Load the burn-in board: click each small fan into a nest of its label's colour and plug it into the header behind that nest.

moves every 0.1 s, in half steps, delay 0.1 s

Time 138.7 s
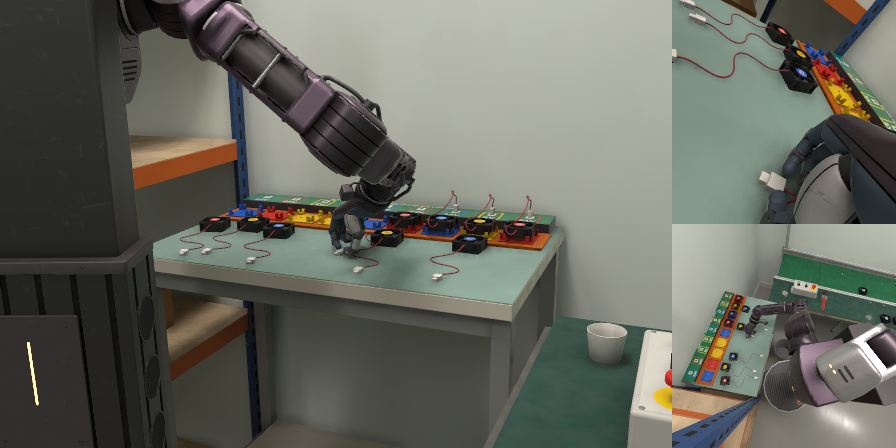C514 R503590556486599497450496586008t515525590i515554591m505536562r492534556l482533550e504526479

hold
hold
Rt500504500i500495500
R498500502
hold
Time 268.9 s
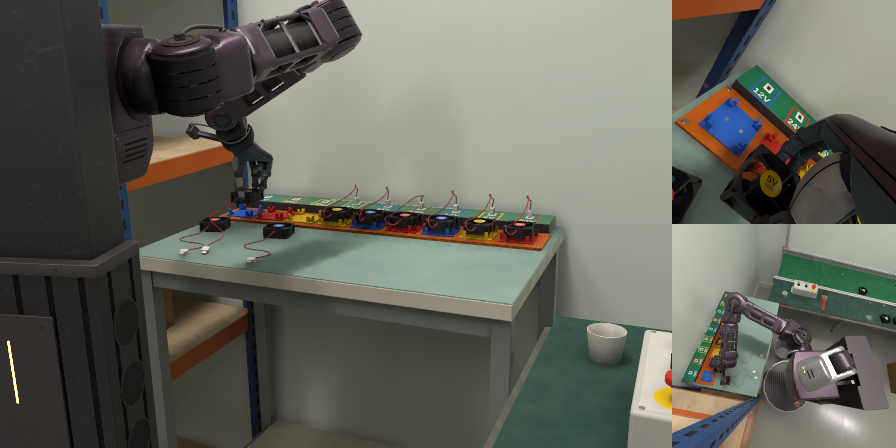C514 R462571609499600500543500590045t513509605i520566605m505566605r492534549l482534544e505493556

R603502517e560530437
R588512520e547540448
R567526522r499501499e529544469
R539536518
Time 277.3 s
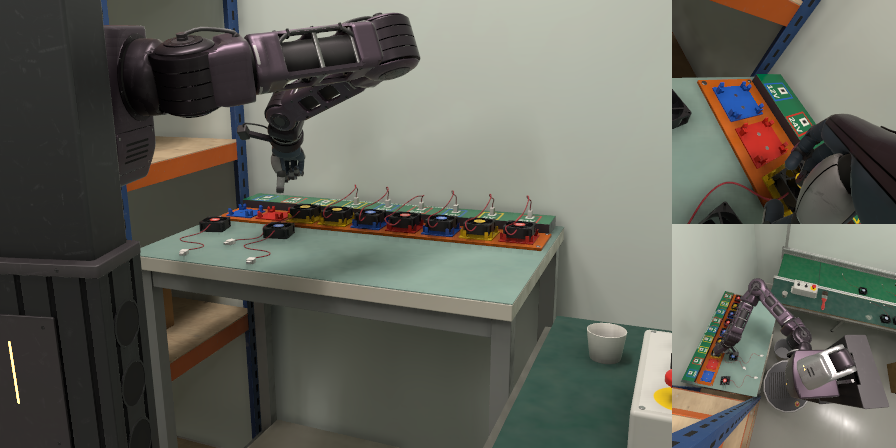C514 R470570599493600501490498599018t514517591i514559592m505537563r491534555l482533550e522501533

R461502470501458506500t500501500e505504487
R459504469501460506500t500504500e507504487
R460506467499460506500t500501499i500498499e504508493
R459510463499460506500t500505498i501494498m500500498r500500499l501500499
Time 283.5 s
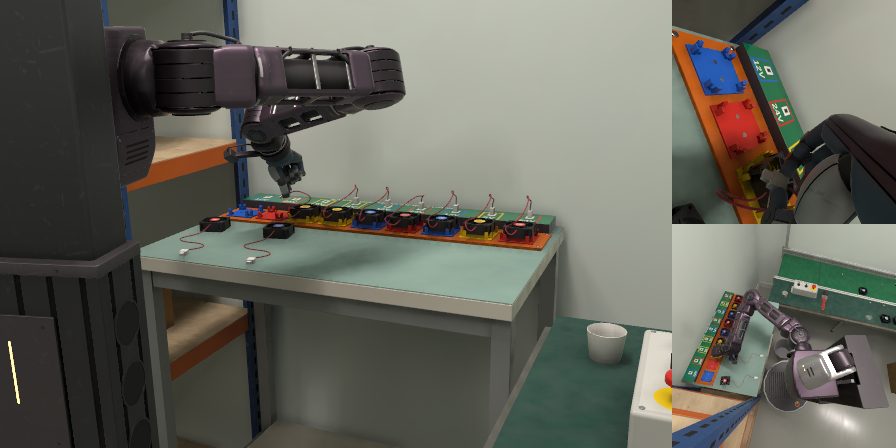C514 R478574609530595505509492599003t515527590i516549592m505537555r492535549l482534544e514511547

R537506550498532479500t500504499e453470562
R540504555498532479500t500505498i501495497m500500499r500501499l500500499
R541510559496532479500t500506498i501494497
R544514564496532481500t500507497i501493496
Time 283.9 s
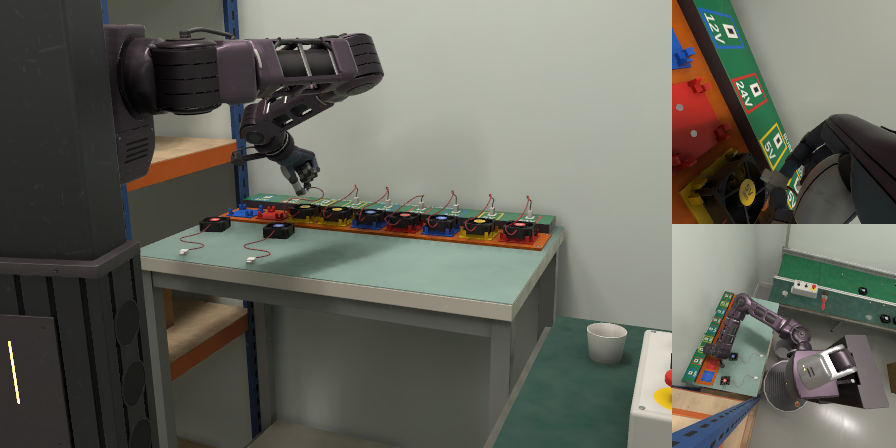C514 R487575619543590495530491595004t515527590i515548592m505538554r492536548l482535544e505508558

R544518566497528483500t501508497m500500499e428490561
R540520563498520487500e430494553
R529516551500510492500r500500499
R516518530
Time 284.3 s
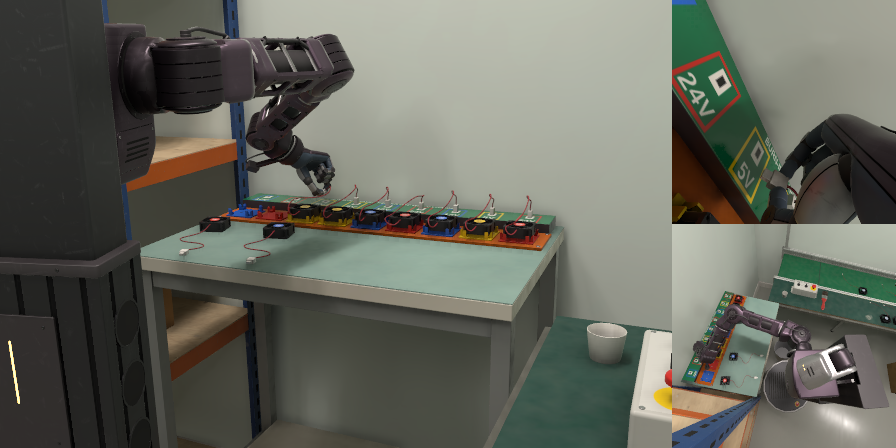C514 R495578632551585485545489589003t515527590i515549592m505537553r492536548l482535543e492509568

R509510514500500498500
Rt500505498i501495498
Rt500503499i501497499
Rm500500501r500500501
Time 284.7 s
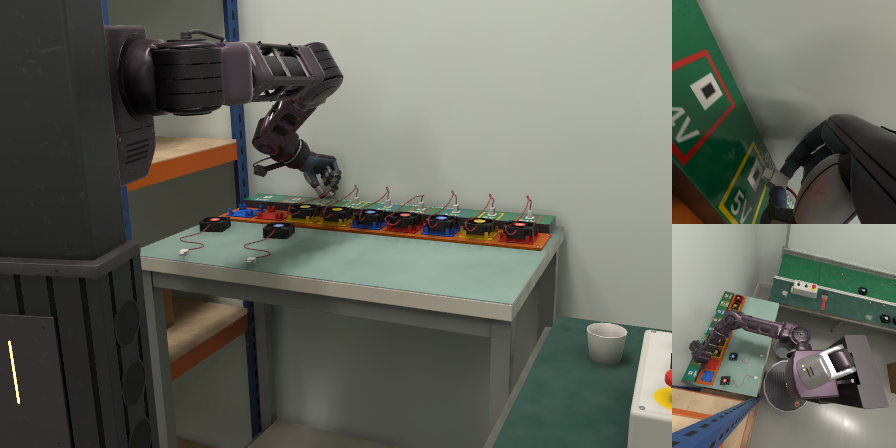C514 R498580635551584484546489588003t515527590i515549592m505537553r492536547l482535543e491511569

Rl501500501
Ri500496498m500500502r500499502
hold
R496498497
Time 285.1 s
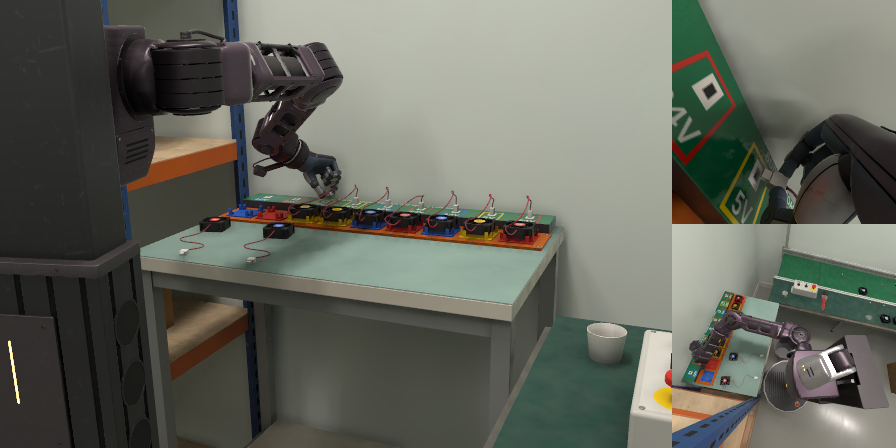C514 R497580635551584484545489588004t515527590i515549592m505537554r492535549l482535544e491511569

hold
hold
hold
R500500500493500493500
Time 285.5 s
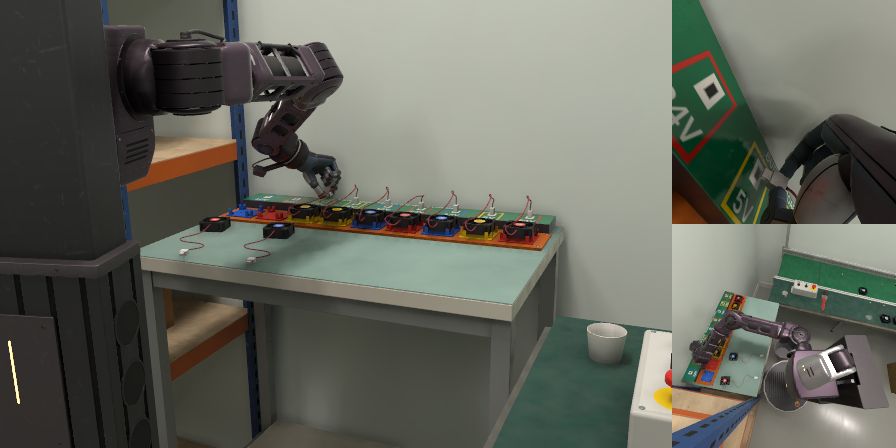C514 R497580635551584484545489588004t515527590i515549592m505537555r492535549l482535544e491511569

R500500500486500487500
R498502500488500487500
R496504497
R498504498
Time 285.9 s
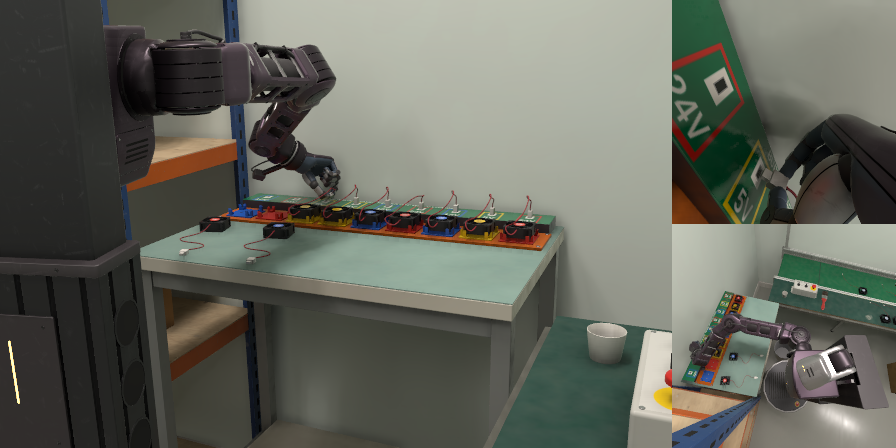C514 R498581635557579479545491589004t515527590i515549592m505537555r492535549l482535544e487512570

hold
R496500499
hold
R496500499
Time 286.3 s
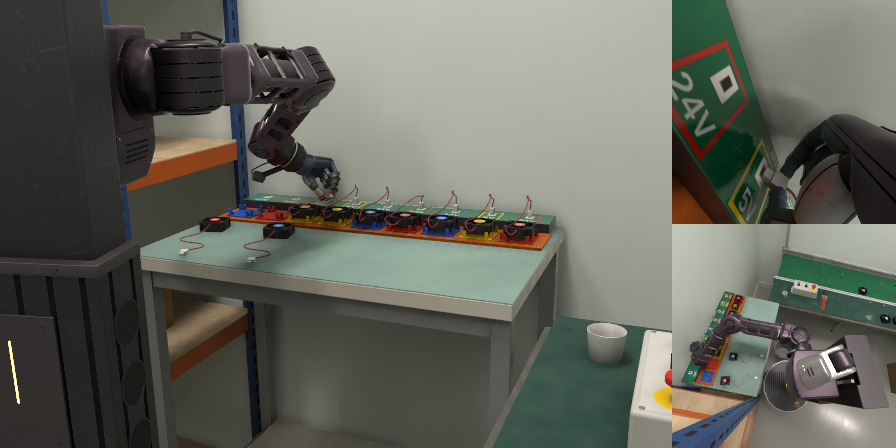C514 R498581635557579479545491589004t515527590i515549592m505537555r492535549l482535544e487513571

hold
hold
R494500499
R492502500
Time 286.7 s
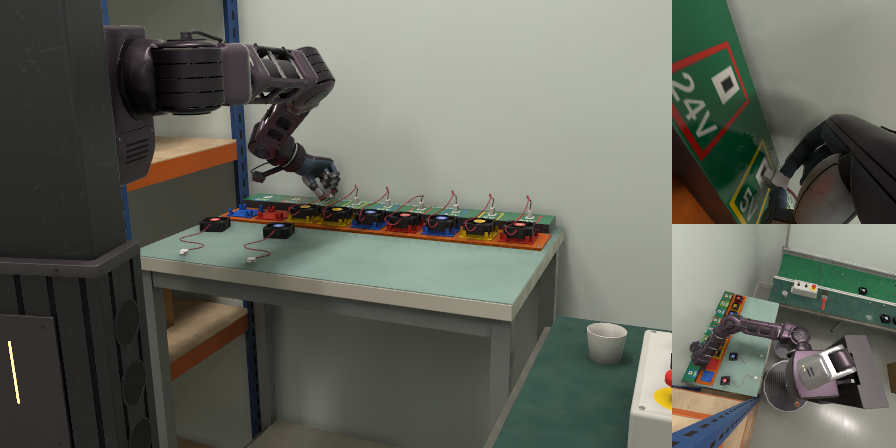C514 R497581635557579479545491589004t515527590i515549592m505537555r492535549l482535544e487513571

R491500502t500503498
R489498502t500504498i501495497
R487498504t501505498i501494497m500500499r499501499
R487498504t501506498m500500498l500500499
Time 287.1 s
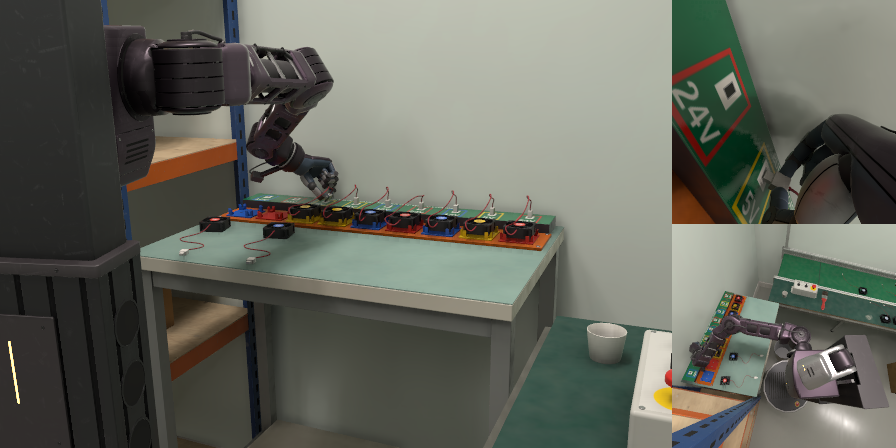C514 R496581635557579479545491589003t514527590i515549592m505537555r492535549l482535544e486513571

R487500504t501506497i501493496r500501498
R489500504t502507497i502492496
R494502501
R496502499
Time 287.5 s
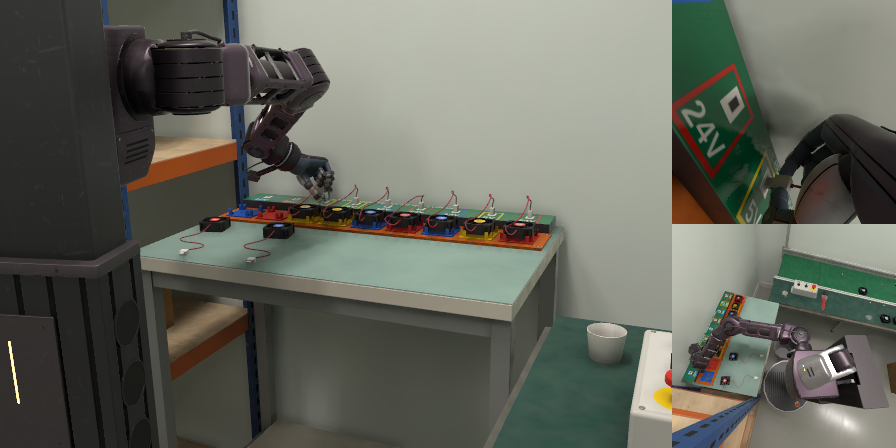C514 R494581636557579479545491589003t515527590i516549592m505537553r492536547l482535543e485513572

R498504498t501508497i501491495
hold
hold
R498504498
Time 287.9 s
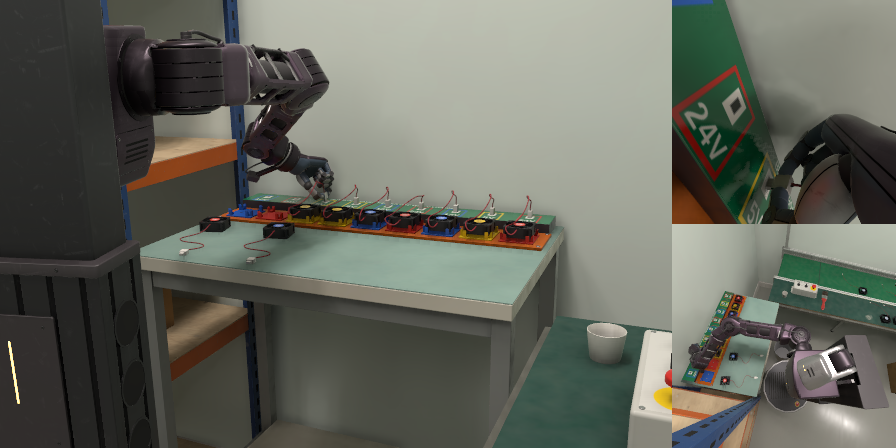C514 R494581636557579479545491589003t514527590i516549592m505537553r492536547l482535543e485513572

hold
hold
R498502498498500502500
R498500500498502502500
R500498498
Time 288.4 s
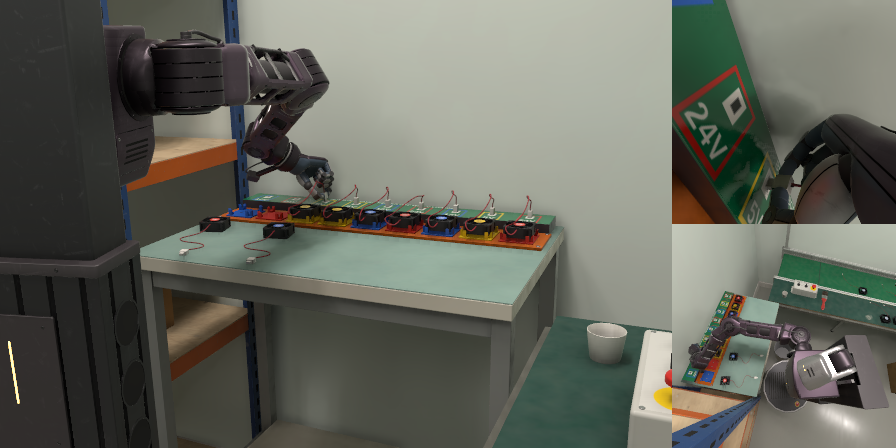C514 R494581636556580478545492589003t514527590i516549592m505537553r492536547l482535543e485513572

hold
R500500498
R500504498t501505498i501493497
R498506498t501506498
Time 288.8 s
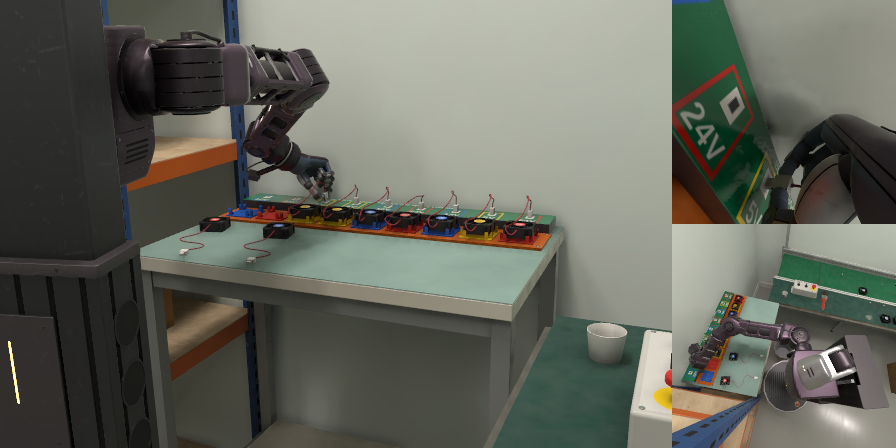C514 R495581636556580478546492589003t514527590i516549592m505537553r492536547l482535543e485514572

Rt501507497i501492496
Rt501508497i501491495
R498506498
hold
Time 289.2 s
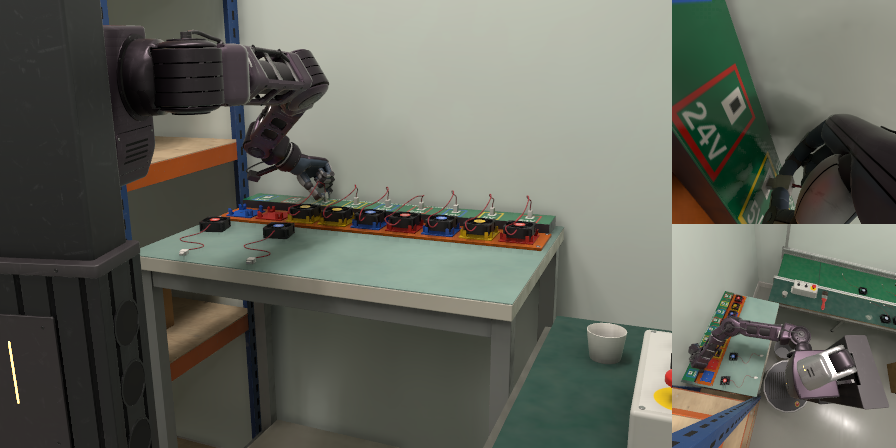C514 R495582636556580478546492589003t514527590i515549592m505537553r492536547l482535543e485514572

hold
R498502498498502502500
R498500500496502501500
hold
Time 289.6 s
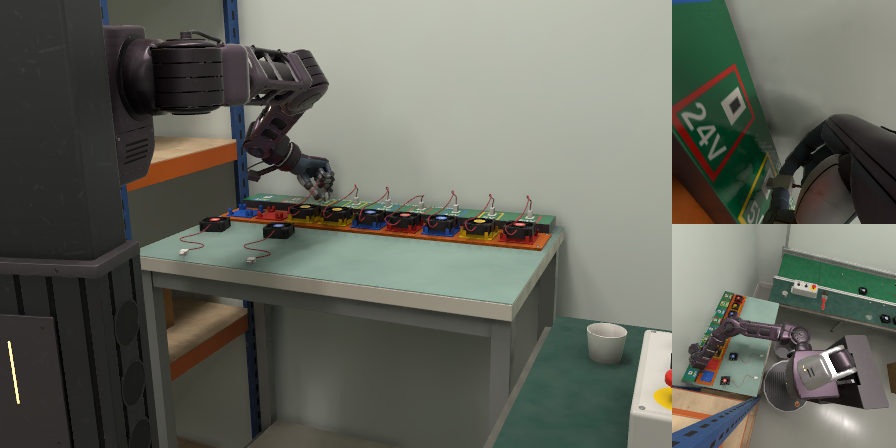C514 R495582636556580477547493588003t514527590i515549592m505537553r492536547l482535543e484514572

R500500498
hold
R500504498
hold
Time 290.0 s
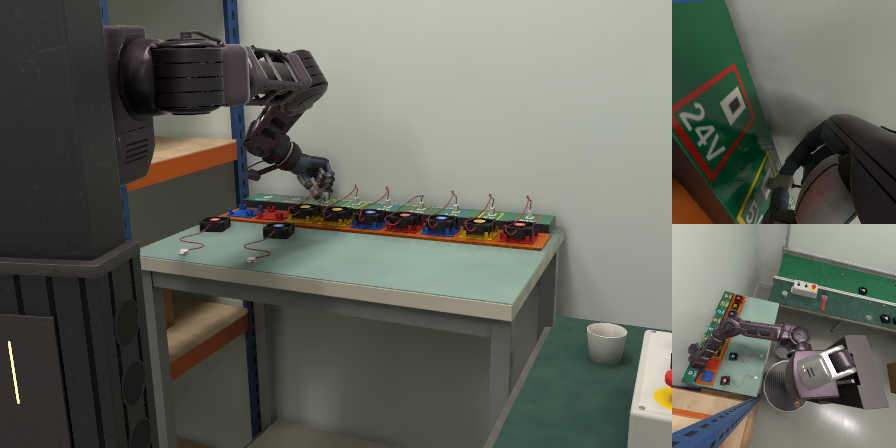C514 R495582636556580476547494588003t514527590i515549592m505537553r492536547l482535543e484514572

R498506498
hold
R498506498
hold
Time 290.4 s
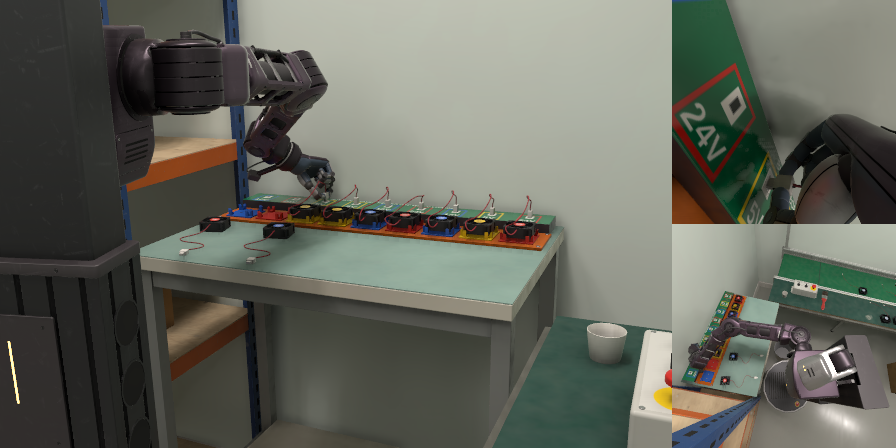C514 R495582636556580476547494588003t514527590i515549592m505537553r492536547l482535543e484514572

hold
R498504498500500498500t503514494i503485491m500500501r500500501
R496504497501500496500t504521488i505479484
R496504497501500496500t505524484i506476480
Rt505524484m500500499r500500499
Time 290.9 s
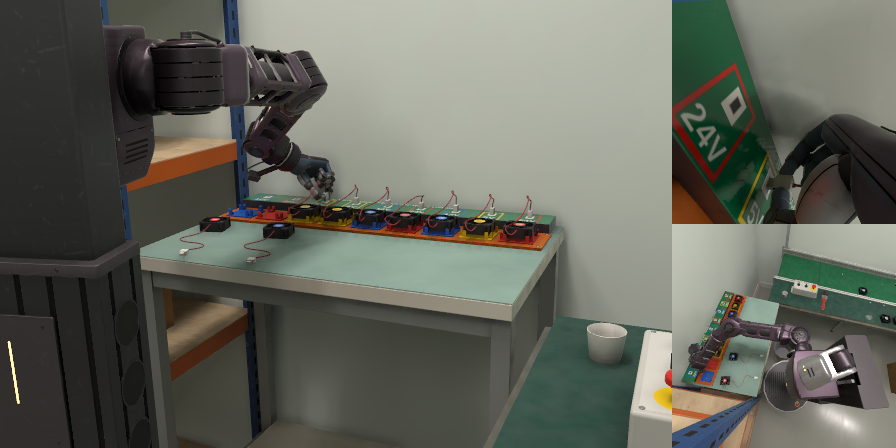C514 R495582636557579477547492588003t513528590i515549592m505537554r492536548l482535543e484514572

hold
R498508498500500498500
R498512498
R496516497502500498500
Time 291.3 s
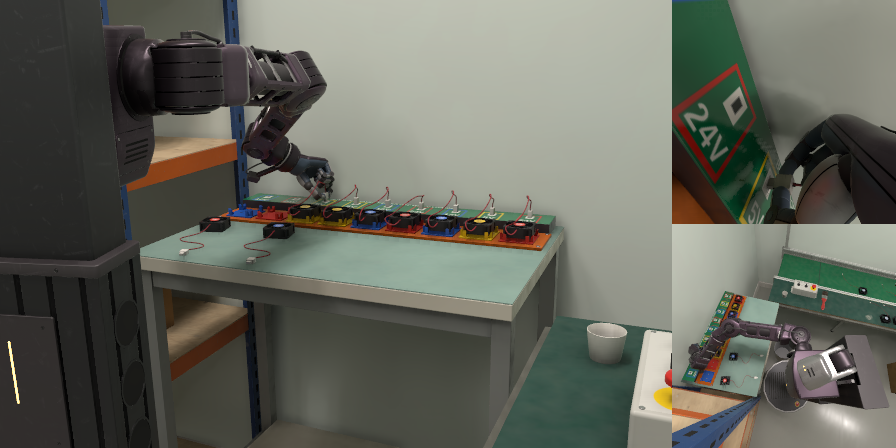C514 R495582636558578477547491588002t513528590i515549592m505537553r492536547l482535543e483515572

R496520497502500498500
R496520497502500498500
R496520497t505524484i506475479
R496516497500500498500
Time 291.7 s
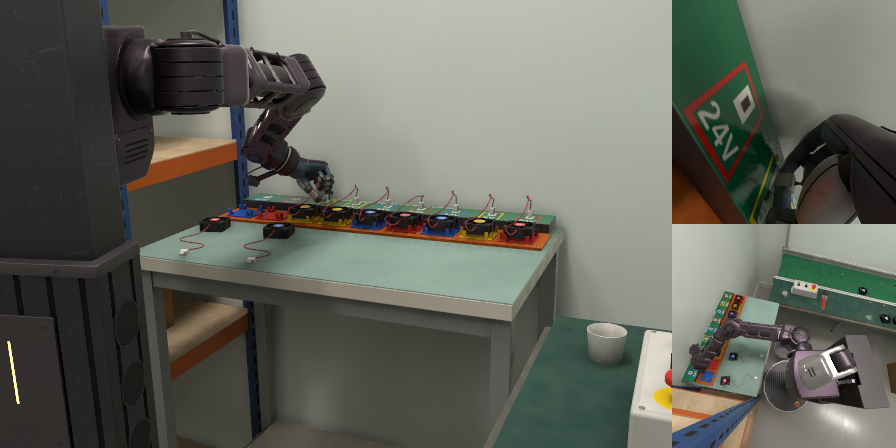C514 R495583636559578479547489588002t513529589i515550593m505537553r492536547l482535543e483516572

R496518499
hold
R498512500498498502500
R498506500
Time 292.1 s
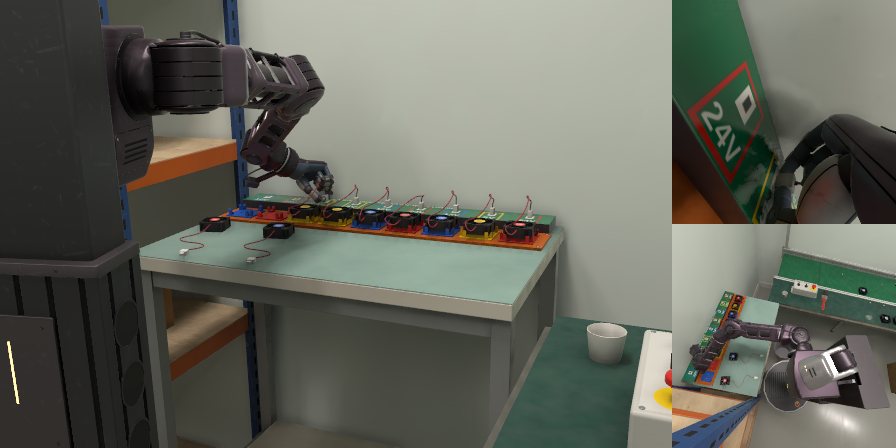C514 R495583636559578480547487587002t513529589i515550593m505537553r492536547l482535543e483516572

hold
hold
R498502500500500500500l500501500
R498500500502500498500t505518489i505480485m500500502r500499501l500500501e498494502
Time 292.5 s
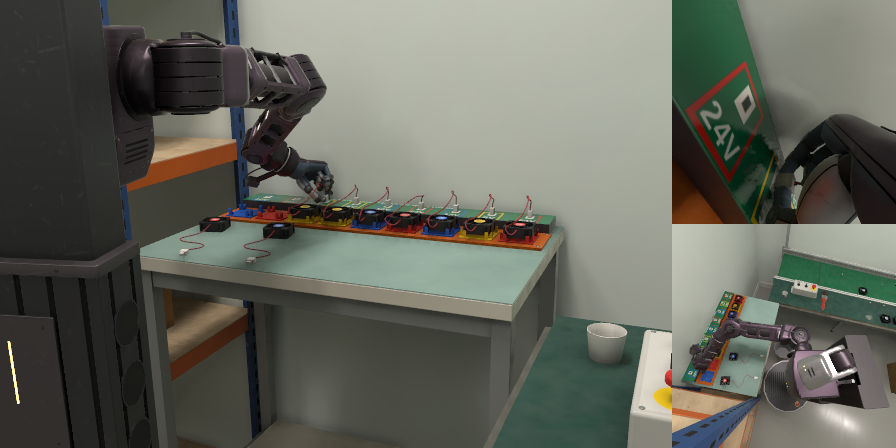C514 R495583636559578480546488588002t513529590i515550593m505537553r492536547l482535543e484516572

R498500500505500497500t503506497i502493495m500499506r500498505l500499503
R498498500t502497501i500504499m500499508l500499504
R498496500t502495501i499505499m500501506l500499503
R498492500t502495501i499505499m500501506r500500502
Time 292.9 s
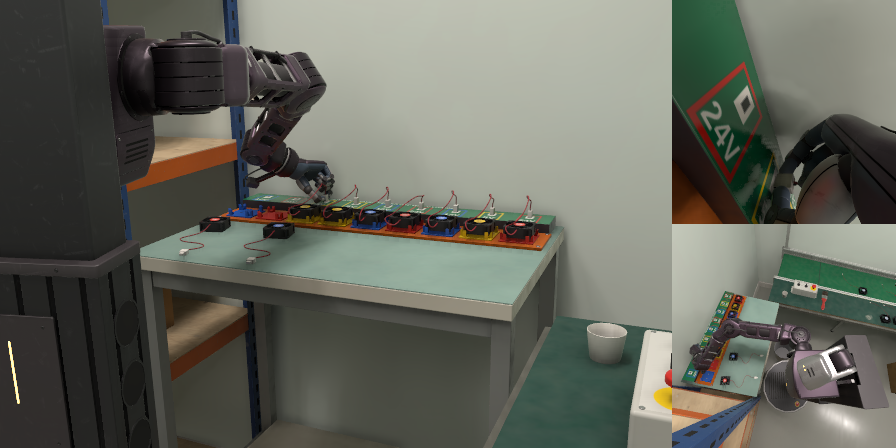C514 R494583636560578481546486588005t514527590i515553592m505536560r492534552l482534547e483515572

R500482500t501496501m500501505r500500502l500500501
R500472498t500499500i500501500l500500501
R500478498r500500503l501499503
R498490500m500499499
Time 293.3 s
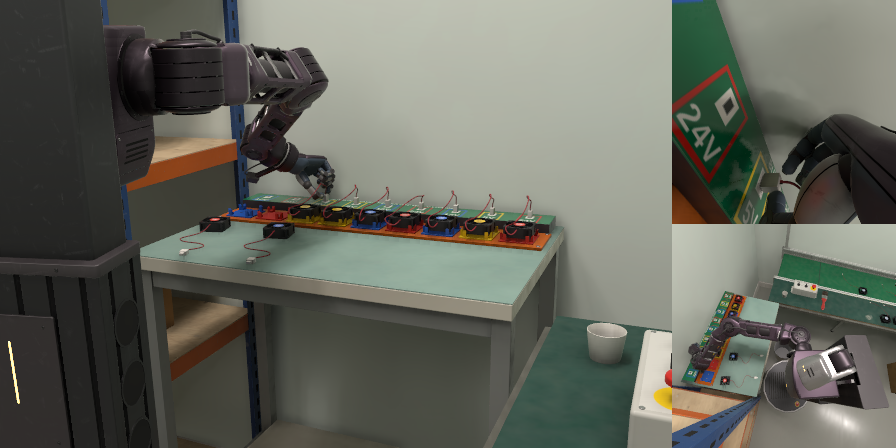C514 R495579636560578481546486587010t515524591i515555591m505537565r492534554l482533548e485512572

Rm500499498l500500501
hold
hold
R500494500t500505500i501495500l500500501
R502492500
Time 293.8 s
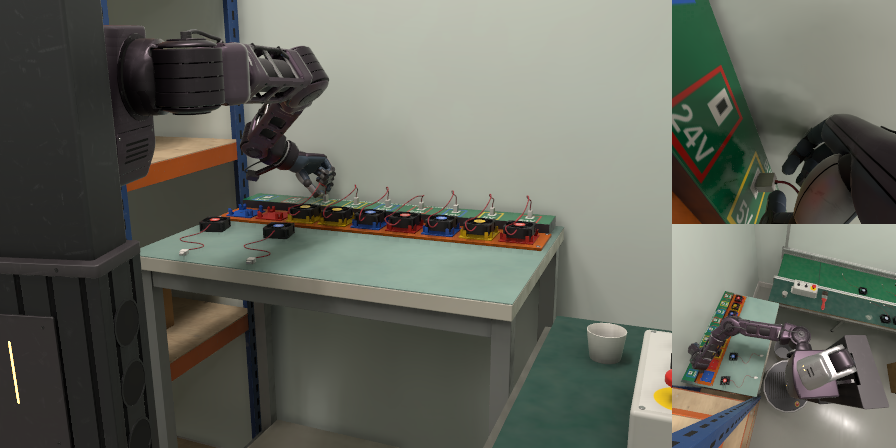C514 R495579636560578481546486587007t515525590i515553592m505536563r492534556l482533550e485512572

Ri500495500
Ri500495500
Ri500495500
Rt500502500i501495500
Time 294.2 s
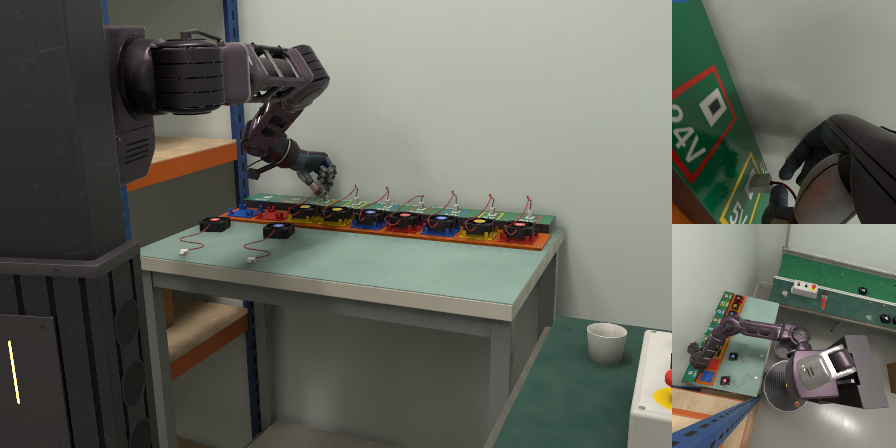C514 R495578637560578481546486587000t515529590i515547592m505536563r492534556l482533550e485512572

R498500500t500503500i501495500
Rt500504500
Rt500504500i501495499
Rt500504500
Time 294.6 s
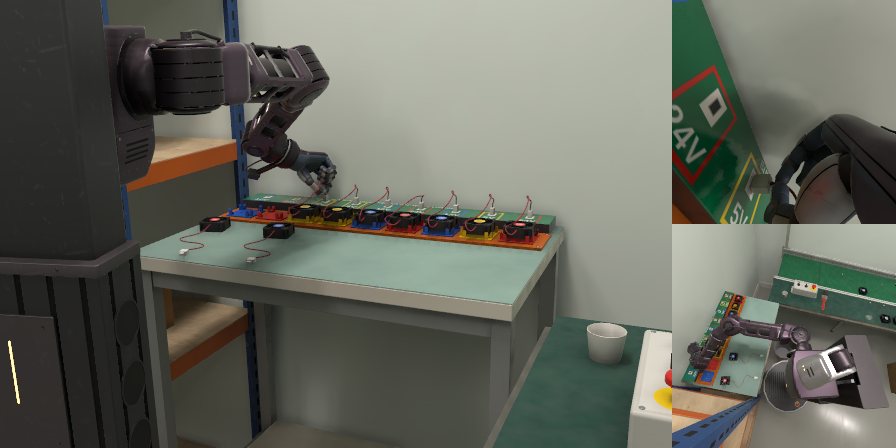C514 R495578637560578481546486587000t515532591i517543592m505536563r492534556l482533550e485512572

Rt500505500i500496498
hold
Rt500501499i500498498
Rt501504497i501494496m500500499r500500499l501500499
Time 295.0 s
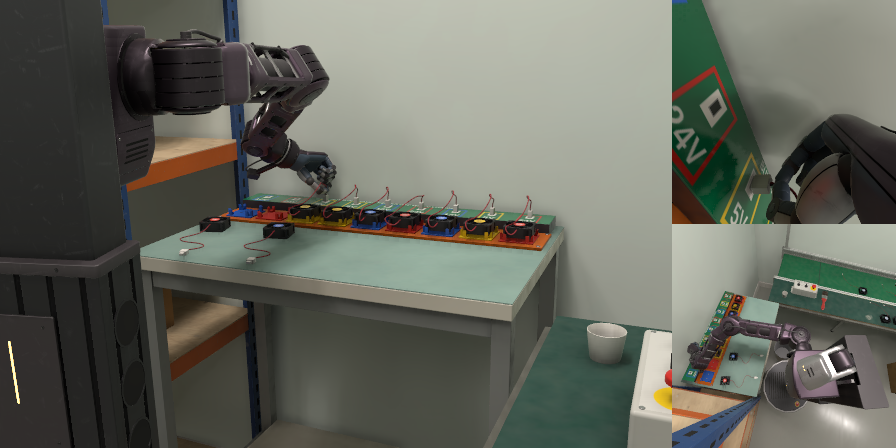C514 R495578637560578481546486587000t514533591i516542592m506536563r492534556l482533550e485512572

R498502500t502508494i502491493m500500497r500500497l501500498
R496504499t502511493i503489492
R496508499m500500497l500500498
R496512497m500500497r500500498l500500498
R496518497r500500498
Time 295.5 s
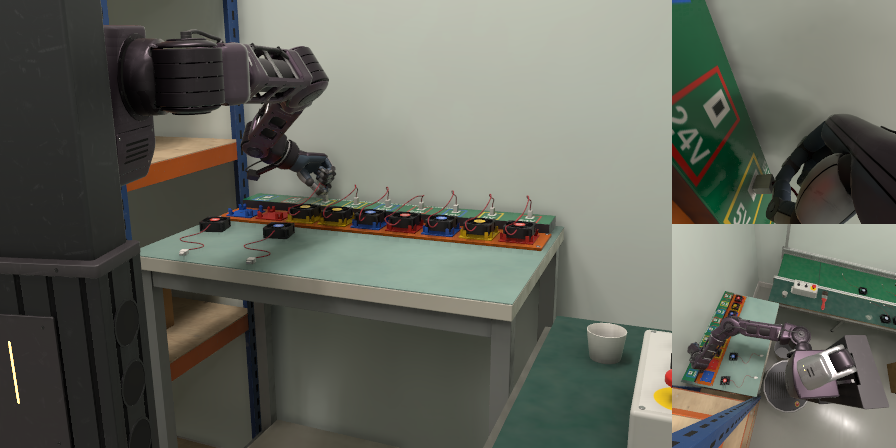C514 R495579637560578481546485587000t514534590i516542591m506536559r492534553l482533548e484513572

R497524495m500500497r500500498l501500498
R497530495r500500498
R498534498m500500497r500500498l500500498
R498536498i502489494r499500498l500500498
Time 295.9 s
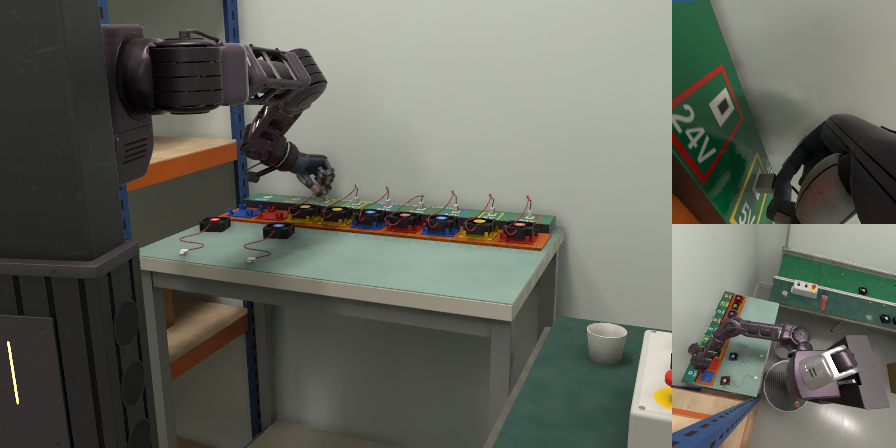C514 R495580636560578482547484587000t514534589i516543590m506536556r492534551l483533546e484514572

Rt502510496m500500498r499500498
R498524500t502509496m500501499r500501498l500501499
R498514500m500501499l500501499
R498504500r500501499
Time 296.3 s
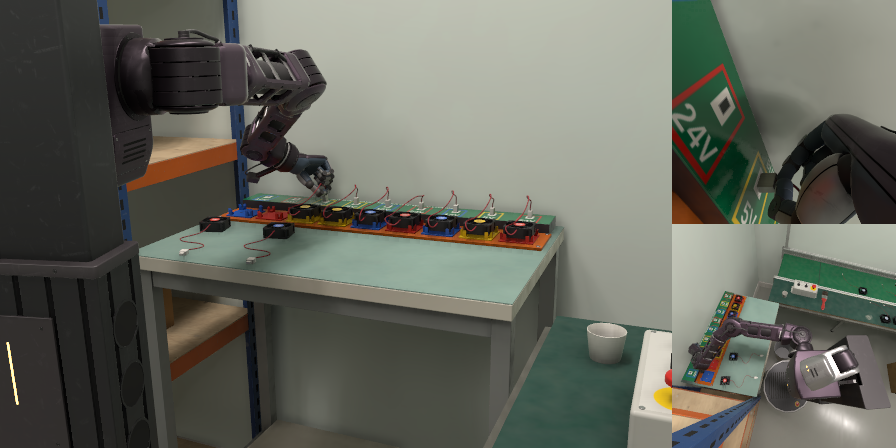C514 R495580636560578482547484587000t514535589i516542590m506537553r492534548l482534544e484514572

R498498500r500501499l500501499
R498496500
Rr499501499
hold
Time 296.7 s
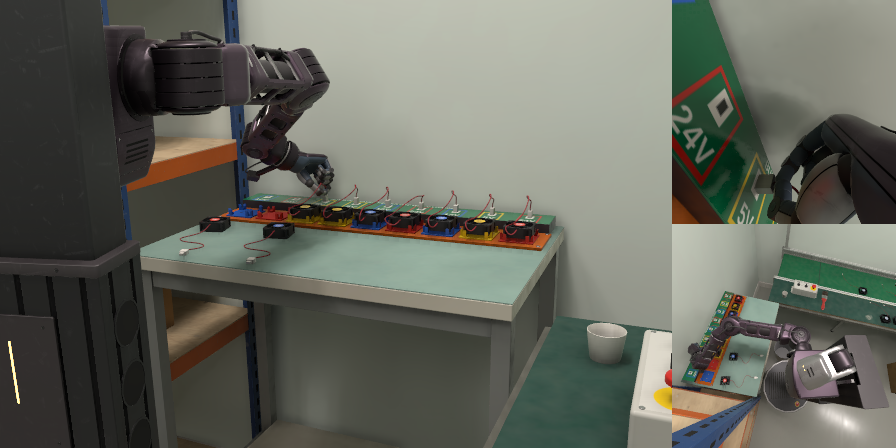C514 R495579637560578481546486587000t514535590i517541591m506537553r492535547l482535543e485513572

Rt502509495i502491494
Rt501506497i501494496r500501500
Rt501504498i501495497
R502500498e500496500
R505504497e500496500
R503508496
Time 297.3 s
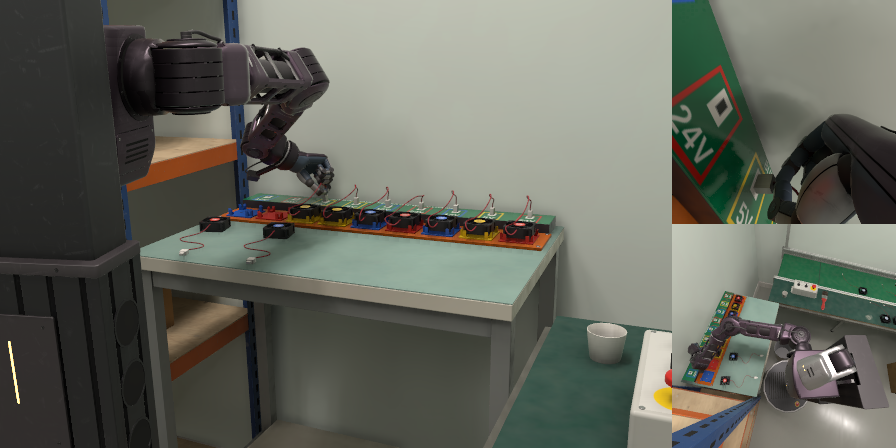C514 R495579637560578481546486587000t514534590i516541591m506537553r491536547l482535543e485513572

R500514498t501506498i501494497
R500522498t502507497
R498528498i502492496
R498534498t502508496i501491495
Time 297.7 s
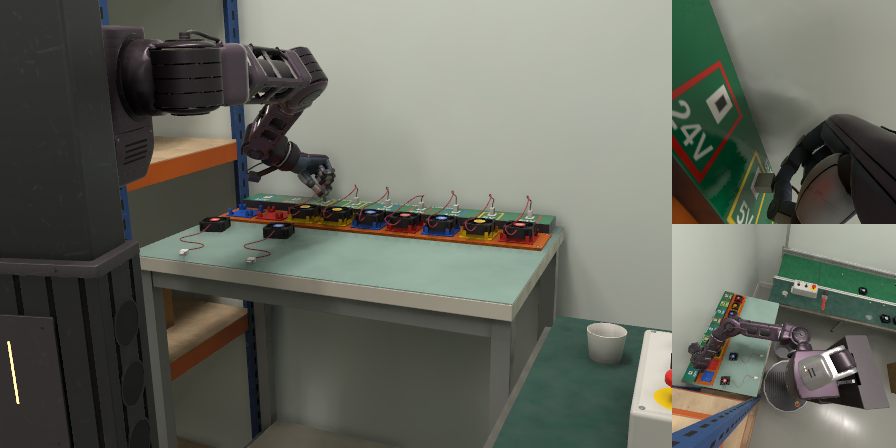C514 R496580636560578482547484587000t514534589i517541590m506537553r491536547l482535543e484513572

R500538498t502509496
R500538498t502510496i502490495
R500534498
R500522500
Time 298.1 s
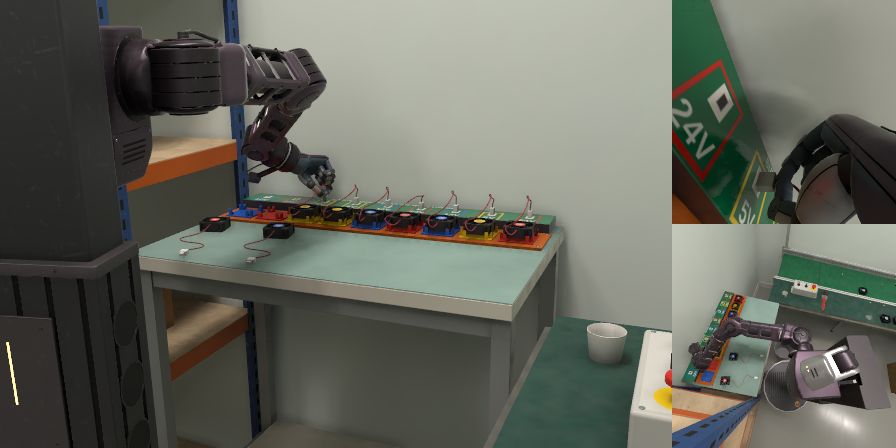C514 R496580636560578483547484587000t514535589i516542590m506537553r491536547l482535543e484514572

R500512500
R500504500
R500498500
Ri502490494
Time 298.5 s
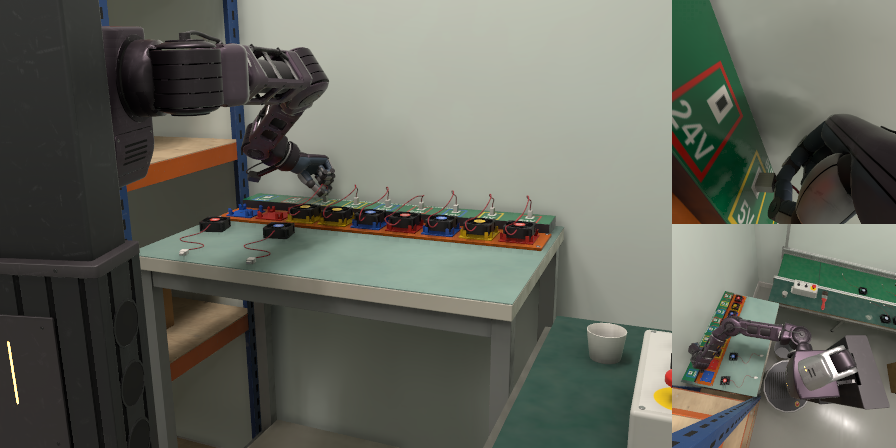C514 R495580636559578482546485587000t514535590i516541591m506537553r491536547l482535543e485513572

hold
Rt502510494
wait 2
Rt502507496i501494495m500500501r500499501l500500501
R496500499t501499499i499503499m500500505r500499504l500499503
R494500499t501491501i499512500m500499507r500499505l501498506
